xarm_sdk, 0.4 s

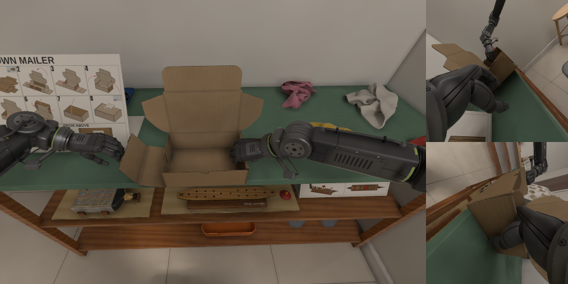R 515 -102 22, 49 4 -87, -2 100 3, 6, tips 12 31 104, 18 50 104, 4 49 105, -10 52 102, -23 51 91. L 498 281 48, 9 -38 -92, 3 93 -38, 40, tips 13 -13 105, 17 -65 105, 3 -66 105, -10 -66 102, -23 -67 91. Base. Head -2 45. Camera 133 -1 489, 70 -2 -71, -3 -100 0
right.set_servo_cartesian([514.8, -101.9, 21.7, 178.0, 29.4, 180.0])
right.set_gripper_position(64)
right.move_thumb(11.8, 30.6, 103.8)
right.move_index(17.8, 49.5, 104.3)
right.move_middle(3.6, 49.0, 105.3)
right.move_ring(-10.1, 51.7, 101.6)
right.move_little(-23.3, 51.2, 91.4)
left.set_servo_cartesian([497.6, 281.5, 48.4, -157.8, 5.7, -179.7])
left.set_gripper_position(419)
left.move_thumb(12.8, -13.2, 104.8)
left.move_index(17.1, -65.4, 105.2)
left.move_middle(3.4, -65.7, 105.2)
left.move_ring(-10.2, -65.9, 102.3)
left.move_little(-22.9, -67.3, 91.5)
base.move(0.0, 0.0, 0.0)
head.move(-1.7, 45.3)

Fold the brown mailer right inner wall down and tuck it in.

right.set_servo_cartesian([515.7, -102.5, 17.2, 178.1, 29.7, 180.0])
right.set_gripper_position(0)
right.move_thumb(13.5, 36.0, 102.2)
right.move_index(17.7, 48.5, 103.8)
right.move_middle(3.3, 45.7, 103.4)
right.move_ring(-10.1, 51.6, 101.6)
right.move_little(-23.2, 51.2, 91.4)
left.set_servo_cartesian([496.5, 272.8, 37.0, -158.0, 5.6, -179.6])
left.set_gripper_position(424)
left.move_middle(3.4, -65.8, 105.2)
left.move_ring(-10.0, -66.3, 101.6)
left.move_little(-23.6, -68.0, 91.4)
base.move(0.2, 0.1, 0.0)
head.move(-1.6, 45.3)
